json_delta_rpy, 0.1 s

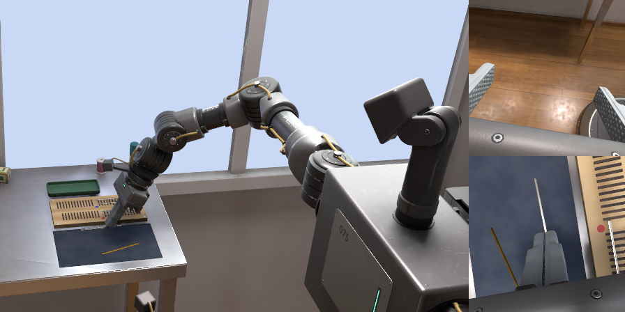R 415 -697 862, 47 3 -88, 5 -100 0, 0. L 508 2 1081, 10 -73 -68, -99 2 -17, 110. Camera 727 911 1993, -31 -82 -49, -95 30 11

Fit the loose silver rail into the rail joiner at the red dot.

{"right": {"position": {"x": 8.0, "y": -11.6, "z": 1.8}, "rotation": {"roll": 0.1, "pitch": 0.0, "yaw": -0.3}}}
